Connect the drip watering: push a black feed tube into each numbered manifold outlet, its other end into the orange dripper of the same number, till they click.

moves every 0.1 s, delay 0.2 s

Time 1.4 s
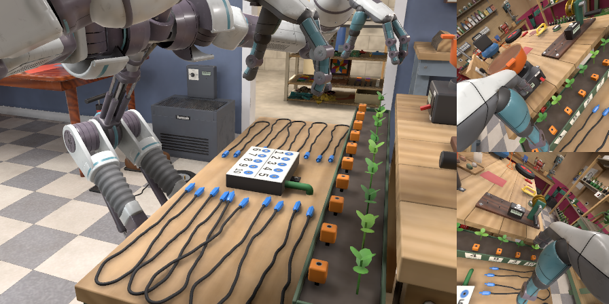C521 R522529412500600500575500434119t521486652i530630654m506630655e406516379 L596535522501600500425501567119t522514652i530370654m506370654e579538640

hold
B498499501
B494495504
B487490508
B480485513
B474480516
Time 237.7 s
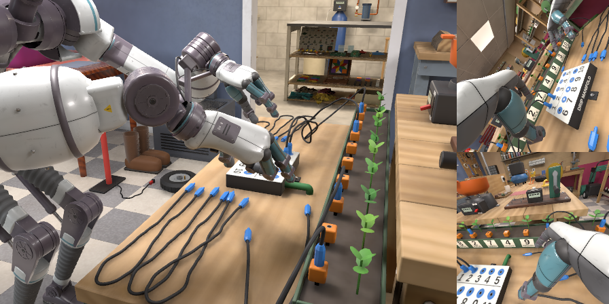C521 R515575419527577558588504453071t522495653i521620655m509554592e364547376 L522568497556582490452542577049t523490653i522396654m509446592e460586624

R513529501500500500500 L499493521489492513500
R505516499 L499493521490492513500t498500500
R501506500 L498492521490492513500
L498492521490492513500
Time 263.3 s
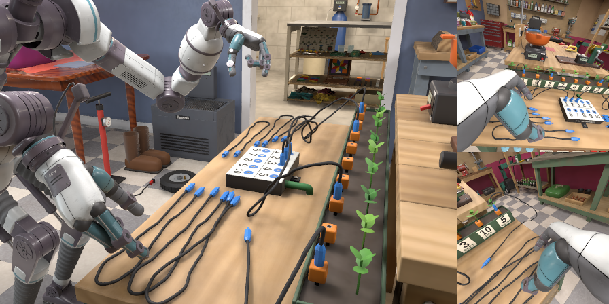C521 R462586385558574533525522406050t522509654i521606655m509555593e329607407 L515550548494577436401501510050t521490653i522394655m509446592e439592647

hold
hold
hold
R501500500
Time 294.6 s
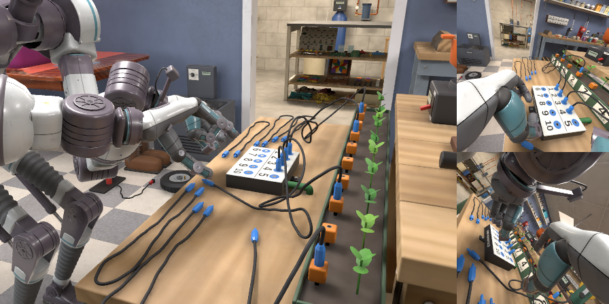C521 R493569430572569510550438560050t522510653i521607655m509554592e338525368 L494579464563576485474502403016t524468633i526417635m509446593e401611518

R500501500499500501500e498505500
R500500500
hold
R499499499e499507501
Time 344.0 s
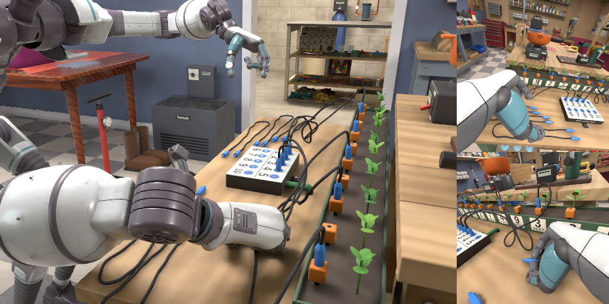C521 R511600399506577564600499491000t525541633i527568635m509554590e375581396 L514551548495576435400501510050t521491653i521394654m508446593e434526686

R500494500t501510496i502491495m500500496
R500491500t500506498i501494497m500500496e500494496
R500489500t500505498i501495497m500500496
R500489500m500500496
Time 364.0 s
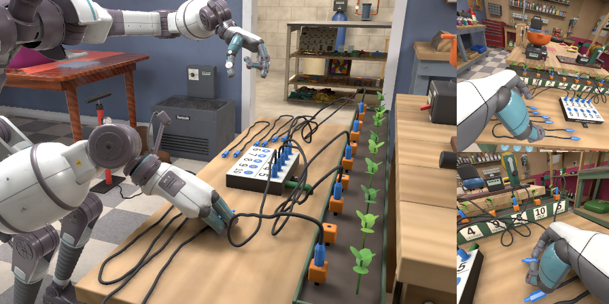C521 R497600417553577537558500418001t525541633i527570636m509555593e346604406 L514551548495576435400501510050t521491653i521394654m508446593e434526686

Rt500509496i502491495m500499496
Rt500512495i502489494
R500500500m500500496
R501497500m500500496
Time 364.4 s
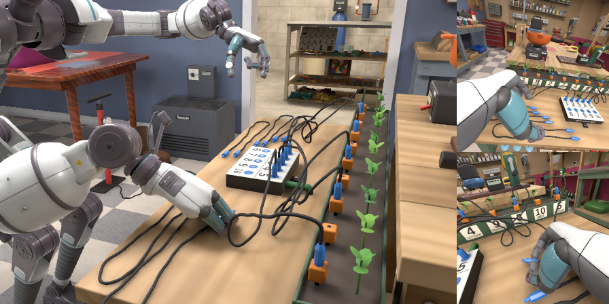C521 R497600417552577537558500418000t525542633i528568635m509554590e346604406 L514551548495576435400501510050t521491653i521394654m508446593e434526686

R501494499m500500496
R500491499t500508497i501493497m500500496
R499489500t500505498i500495498m500500496
R500489500i501495498m500500496
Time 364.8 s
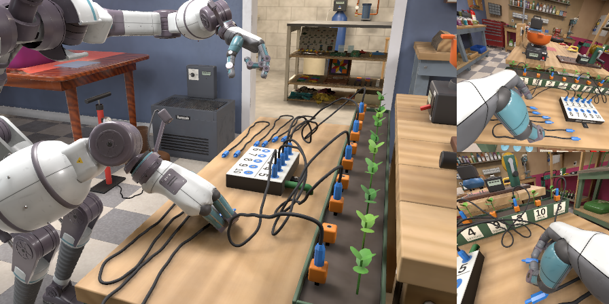C521 R497598416552577537558500418000t524542633i528568635m509554585e347604406 L514551548494576436400501510050t521491653i521394654m508446593e434526686

R500489500m500500496
R500490500m500501497
R500493500
hold
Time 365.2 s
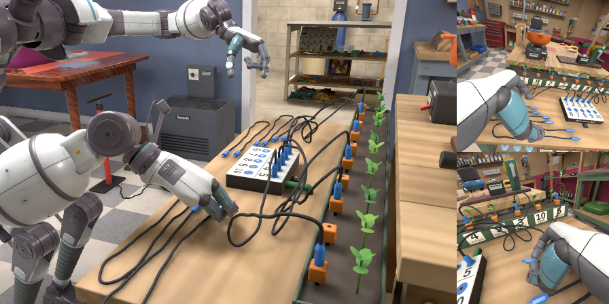C521 R497594416553577537558499418000t524542633i528569636m509554580e348603405 L514551548495576435400501510050t521491653i521394654m508446593e434526686

hold
R501499500499499500500
R502489498496497500500t501506498i501494497m500501500e503491491
R503478496492495499500e506484486
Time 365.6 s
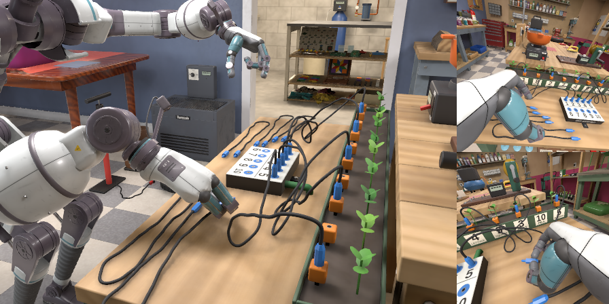C521 R497593416552577537558499419000t524542633i528569636m509555579e349602405 L514551548494576435400501510050t521491653i521394654m508446593e434526686

R505472494489492499500t501507497i501493496
R507472492486490499500t501506497i501494497
R508474491485489499500
R508476490484489499500
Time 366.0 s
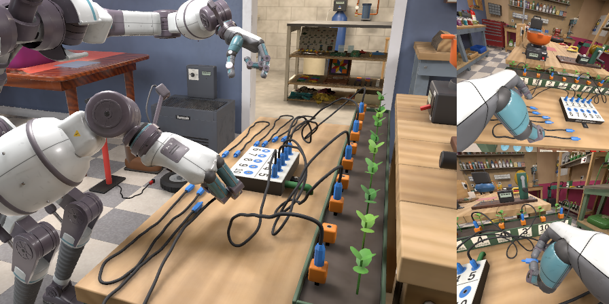C521 R499584414550581531565488425000t524542633i528568635m509556579e351596400 L514551548495576435400501510050t521491653i521394654m508446593e434526686

R508478491484489499500
R508480491485489498500
R509482490485489498500
R509483489485489498500t501507497i501493496
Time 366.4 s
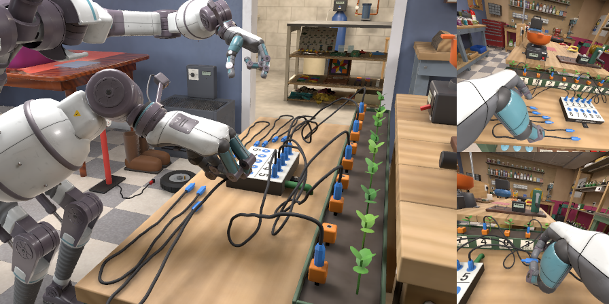C521 R502574410547586519576471442000t524542633i528568635m509556579e354587393 L514551548495576436400501510050t521491653i521394654m508446593e434526686

R510485489485489499500t501508496i501492495
R510487489485489499500t501510496i501491495
R510489489485489498500t502511495i502490494
R510490489484489498500t501512494i502488493
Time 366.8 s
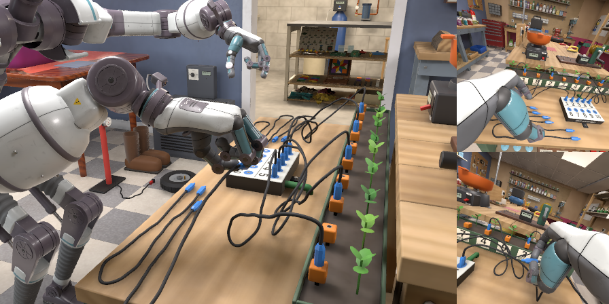C521 R507567405546588506583459463000t524542633i527568635m509556579e356579388 L514551548495576436400501510050t521491653i521394654m508446593e434526686

R511492489484489498500t502514493i503487492
R511492489485489498500t501512494i502489493e502482491
R510494489485489499500t501513494i501488493
R510495490485489499500i500487492
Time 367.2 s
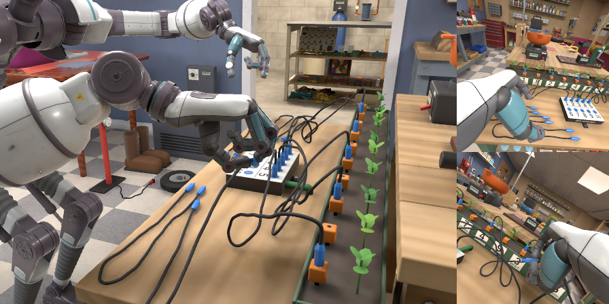C521 R511563399548587493587451488000t525542633i530568636m509556579e357572384 L514551548495576436400501510050t521491653i521394654m508446593e434526686

R510497490485489498500t502512494i502488493
R510497490485489498500t502513494i502487493
R510497490485489499500t502514493i502487492
R510497490484489499500
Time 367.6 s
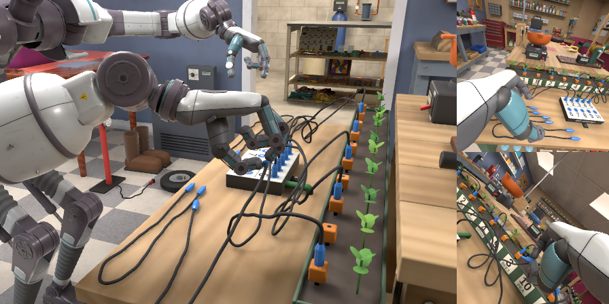C521 R516561394552583481586450514000t524542634i527569636m509556579e358565381 L514551548495576436400501510050t521491653i521394654m508446593e434526686

R510498490484489499500
R510499490485489498500
R510499489485489498500
R510500489485489499500
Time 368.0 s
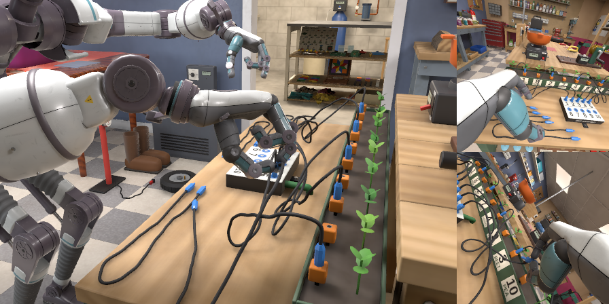C521 R520560390557577471580455539000t524542634i528569636m509556579e360559379 L514551548495576436400501510050t521491653i521394654m508446593e434526686

R510499489484489499500
R511501489484489499500
R512502487485489499500t502513494i501488493
R513504486485489499500t502509496i501491495m500500499
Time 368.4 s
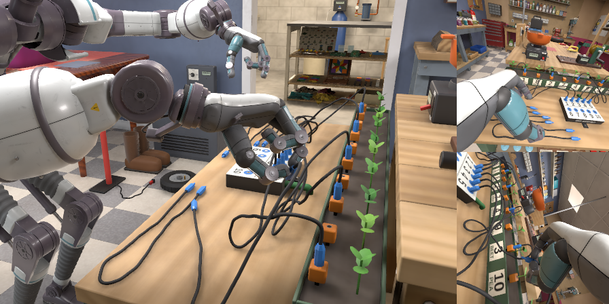C521 R525560384564568464571465561000t524542634i528569636m509556579e362554378 L514551548495576436400501510050t521491653i521394654m508446593e434526686

R515507485484490499500t501507497i501494497
R517511486485490499500
R520514486490493499500e519502508
R520515486t501507496i501493496
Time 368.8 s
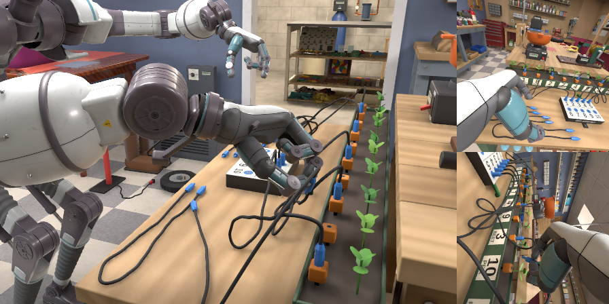C521 R531561378571559460560480578000t525542634i527569636m509556578e367552379 L514551548495576436400501510050t521491653i521394654m508446593e434526686

R513509491
Rt500508496
R500499500
hold
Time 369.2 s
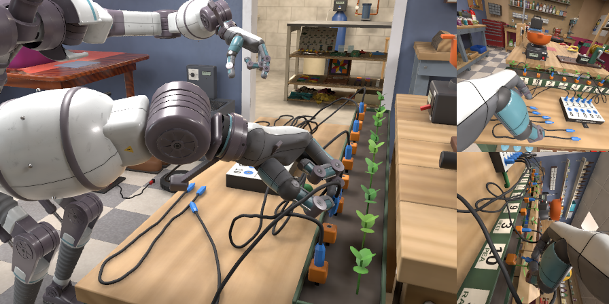C521 R538566374573556460556484581000t525541634i527568636m509556578e375553382 L514551548494576436400501510050t521491653i521394654m508446593e434526686

R500500500
hold
R500500500498500500500
R499501501495498499500
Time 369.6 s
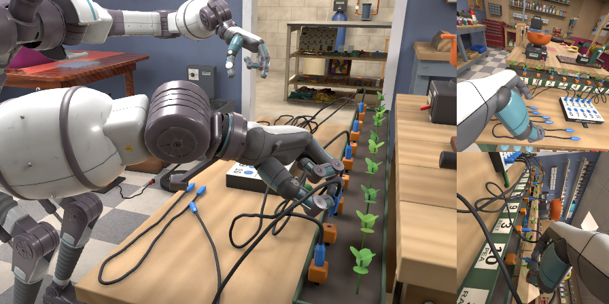C521 R538566374573556460556484581000t524542634i527569636m509556578e375553382 L514551548495576435400501510050t521491653i521394654m508446593e434526686

R499502502492497498500
R499503501490496498500
R499503501490496498500
R499503502490497498500
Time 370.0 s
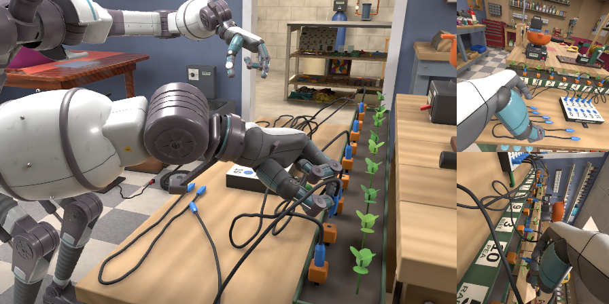C521 R538566374575551458554490584000t524542634i527569636m509556578e374554382 L514551548494576435400501510050t521491653i521394654m508446593e434526686

R499504502490497498500
R499503502490496498500
R499503501491496498500
R499502501495498499500
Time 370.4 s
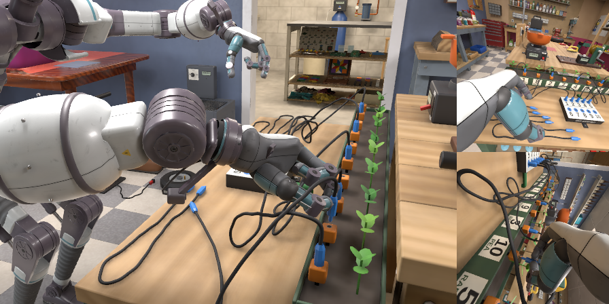C521 R538567375579542455549502587000t524542634i527569636m509556578e373555382 L514551548494576435400501510050t521491653i521394654m508446593e434526686

hold
hold
hold
R500502500501500499500
R500504500503501498500
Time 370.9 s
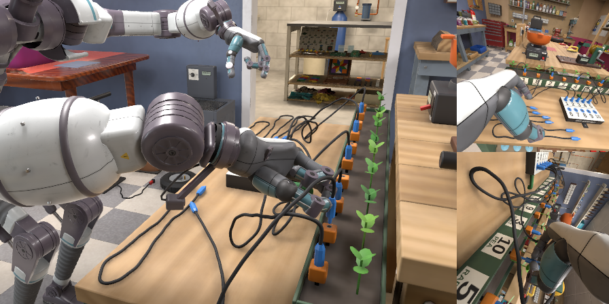C521 R537568375581538454547507588000t524542634i527569636m509556578e372555382 L514551548495576435400501510050t521491653i521394654m508446593e434526686

R500505500
R500505500
R500504501
R500503501
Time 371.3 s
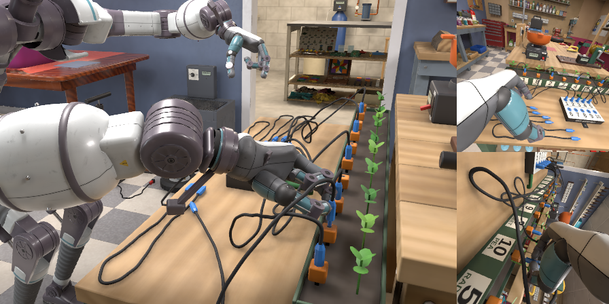C521 R537569375581538455548503588000t524542634i527569636m509556578e371557382 L514551548494576436400501510050t521491653i521394654m508446593e434526686

R500502500
Rt501509496i501492496m500500501
Rt502510496i502490495
Rt501511495i502489494
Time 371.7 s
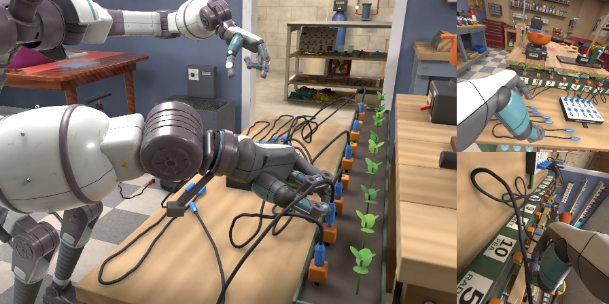C521 R537570375581538455548503588000t524542634i527569636m509556578e371557382 L514551548495576435400501510050t521491653i521394654m508446593e434526686

Rt502515493i503486492
R500503499t503521489i504481488
Rt503523488i504479487
R500504499i504479486
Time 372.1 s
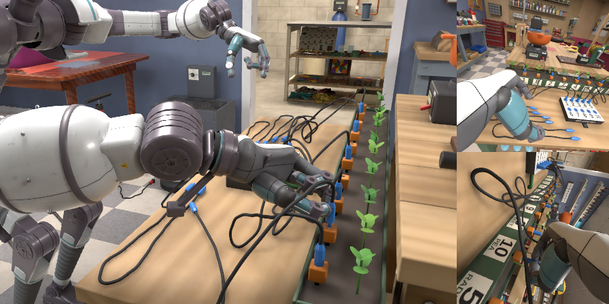C521 R537570375581538455548503588000t524542634i527569636m509556579e371557382 L514551548495576435400501510050t521491653i521394654m508446593e434526686

R500505498501500500500t503523487i504478485
R500506498504500500500
R500508498505500500500
R500508498504500500500
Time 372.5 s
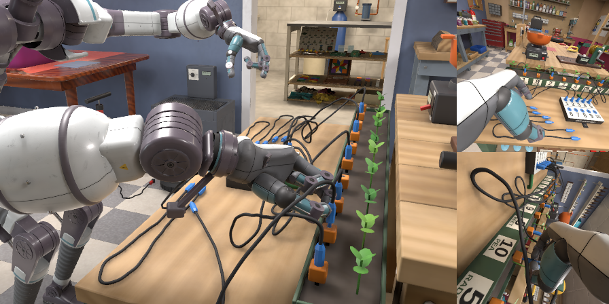C521 R537570375581538455547502588000t524543634i528569637m509556579e371558382 L514551548495576435400501510050t521491653i521394654m508446593e434526686

hold
hold
hold
R500507500502500501500t505529482i506472479
R500509499505500500500t505530481i506471478e500503501
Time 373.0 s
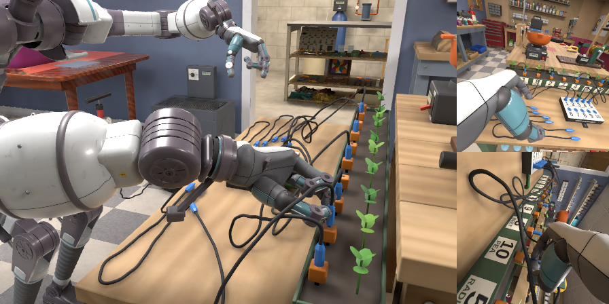C521 R537571375581539457548498588000t523543634i528569637m509556579e371559383 L514551548495576435400501510050t521491653i521394654m508446593e434526686

R500511499506500500500t506531480i507470477
R501513499506500500500
R501514500507500501500
R501515500507500501500
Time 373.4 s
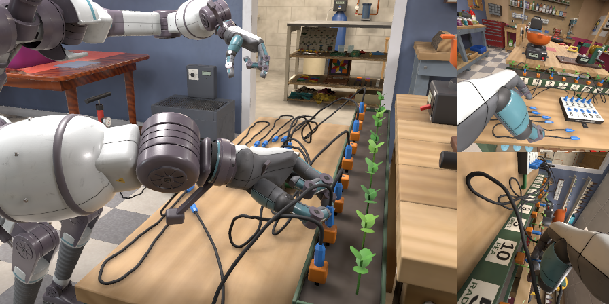C521 R537572375582541460548491588000t522544634i527569638m509556579e371560383 L514551548495576435400501510050t521491653i521394654m508446593e434526686

R501516499507500501500
R501518500506500501500
R500515500504500500500
hold
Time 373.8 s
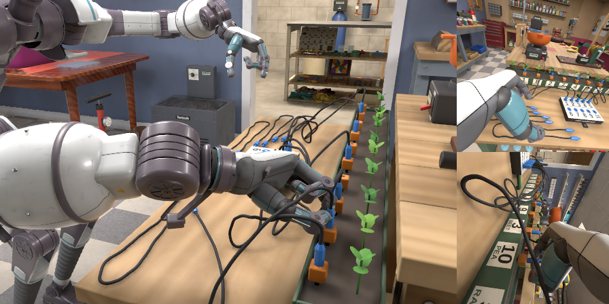C521 R537573374582545464548483586000t521545633i527569638m509556579e371562384 L514551548495576435400501510050t521491653i521394654m508446593e434526686

Ri508469475
hold
R501513501t509529482i508469476
R500507500t507520495i504479491m500499503
R500501500t502494513i498508511m500500507
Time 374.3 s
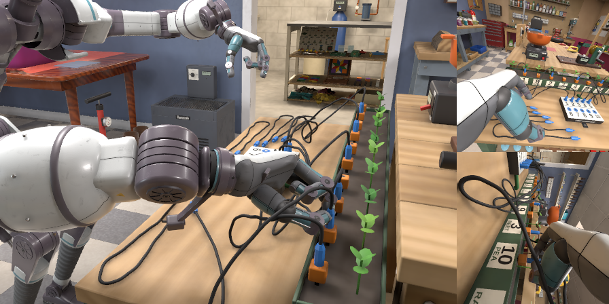C521 R537573374582545464548481586000t520545633i527569638m509556579e371563385 L514551548495576435400501510050t521491653i521394654m508446593e434526686

R500500499t501473518i495534516m500499512
R501500497t500462515i495537512m500499510
R500498499t501471507i497531504
R496495502t500487502i499517500m500500502
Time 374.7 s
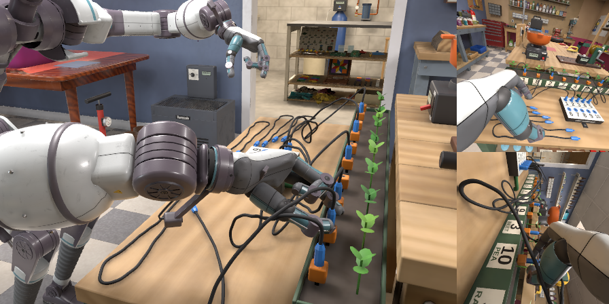C521 R536573374581546465548481586023t522529650i523591653m509555589e371562384 L514551548495576435400501510050t521491653i521394654m508446593e434526686

R492493504t500498500i499510500
R488491505e487491491
R483487508i500501500
R478482512501500501500i500498500
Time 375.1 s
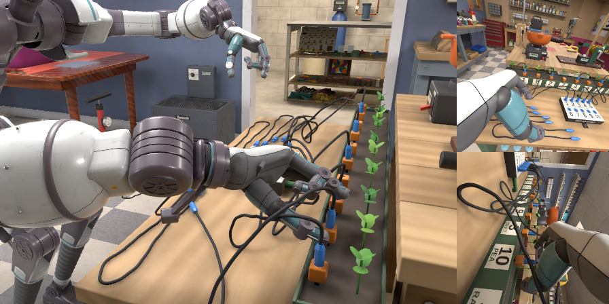C521 R534571375582546465548481586054t522509654i521614655m509554592e369562383 L514551548495576435400501510050t521491653i521394654m508446593e434526686

R476483517505501505500i500495500
R476485519510502509500i500494500
R480492520513503512500i500495500
R484497518513503513500
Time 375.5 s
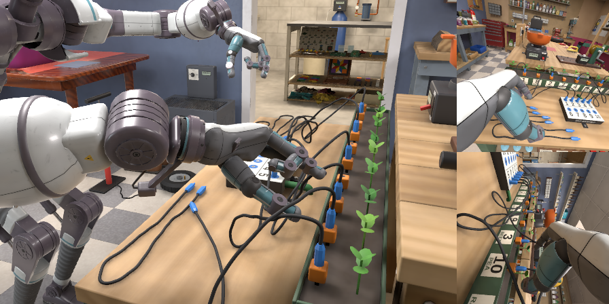C521 R525564381579551466550479584052t521510653i521611655m509554592e360556378 L514551548494576435400501510050t521491653i521394654m508446593e434526686

R487500517513503513500
R488499515514503512500
R488500514514503513500e502490498
R489500514514503513500e503489498
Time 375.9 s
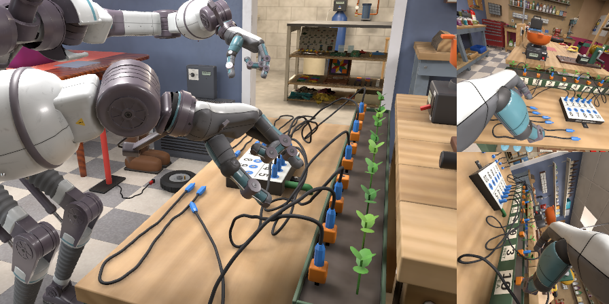C521 R517564389566570473559474577050t521510653i521607655m509554592e357549375 L514551548494576435400501510050t521491653i521394654m508446593e434526686

R490500514513503512500
R490501514513503512500
R490500513513503513500
R490500512514503513500
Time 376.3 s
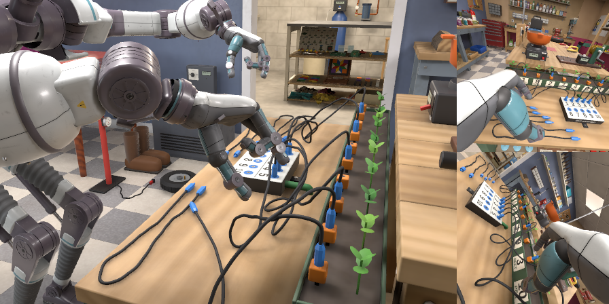C521 R512564396551585486567471568050t521510653i521607655m509554592e358546374 L514551548495576435400501510050t521491653i521394654m508446593e434526686

R490501512514503513500
R490502512513503513500
R491503512513503512500
R491505512513503512500
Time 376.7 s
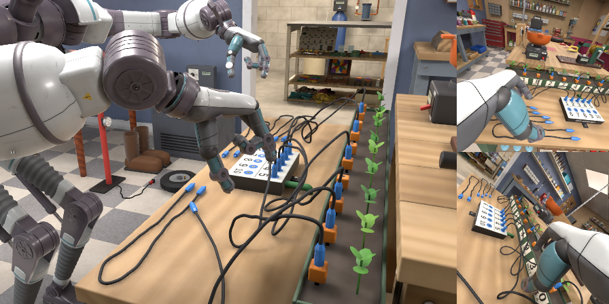C521 R507565402533594502576472558050t521510653i521607655m509554592e361544375 L514551548495576436400501510050t521491653i521394654m508446593e434526686

R490507512513503513500e504498501
R490508512514503513500
R491509511514503512500
R491512511513503512500
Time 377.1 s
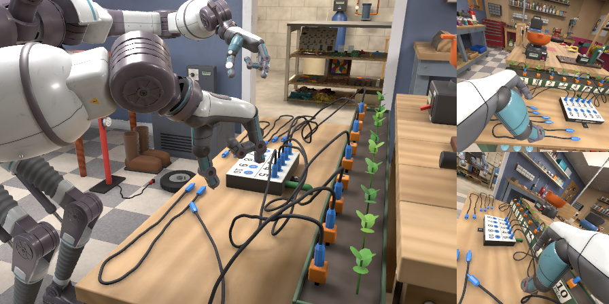C521 R502568408516597520584476549050t521510653i521607655m509554592e363544375 L514551548495576436400501510050t521491653i521394654m508446593e434526686

R492513510513504513500
R492515509513504513500
R492518509513503513500
R493520508513503512500
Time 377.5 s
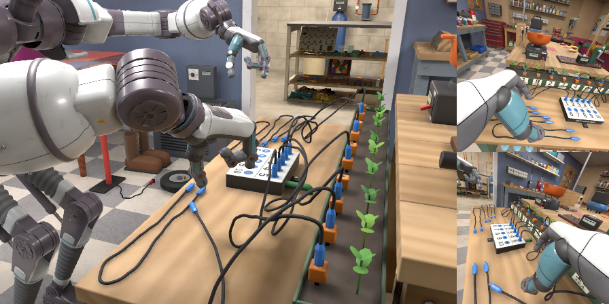C521 R497572413500592538590483540050t521510653i521607655m509554592e364546376 L514551548495576436400501510050t521491653i521394654m508446593e434526686

R493524508513503512500e502510503
R494527507513503512500e502511504
R495527505509502509500e501512504
R497525503505502505500e500511504
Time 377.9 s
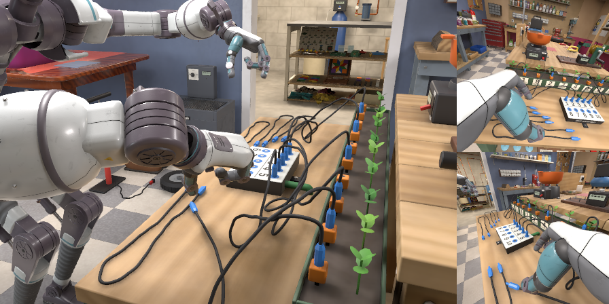C521 R493581417486582556594493534050t521510653i521607655m509554592e365550378 L514551548494576436400501510050t521491653i521394654m508446593e434526686

R499516502e499507502
hold
R500501500
hold
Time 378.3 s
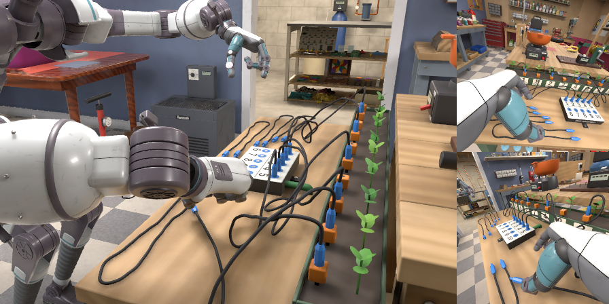C521 R492589419482577562595497531050t521510653i521607655m509554592e365555379 L514551548494576436400501510050t521491653i521394654m508446593e434526686

R499501501
R497504507
R495508513
R496510511
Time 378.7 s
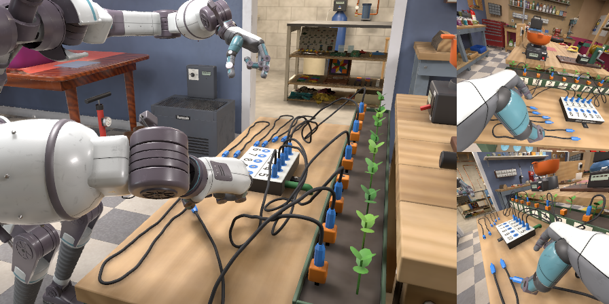C521 R492590419482577561595497531050t521510653i521607655m509554592e365555379 L514551548494576435400501510050t521491653i521394654m508446593e434526686

R498510504
R499509501
R500509500
R504505500500502500500
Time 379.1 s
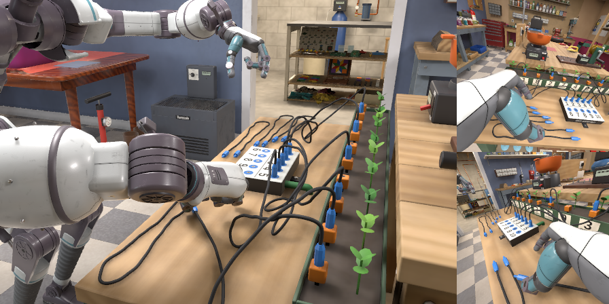C521 R490594423482577561595497531050t521510653i521607655m509554592e363557379 L514551548494576435400501510050t521491653i521394654m508446593e434526686

R507502500500504500500
R511501500500507499500
R513501499500510499500t498501500
R514501499500512499500e496497498
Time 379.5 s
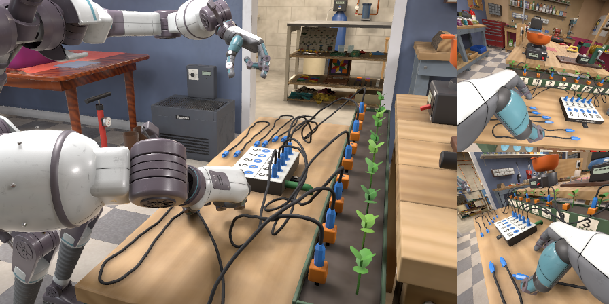C521 R492595423485577562596497527051t523509653i521607655m509554592e364558380 L514551548495576435400501510050t521491653i521394654m508446593e434526686

R514501499500512499500t497502500e495496497
R509501502500510499500
R503502505500507500500
R501501505500504499500t497503500
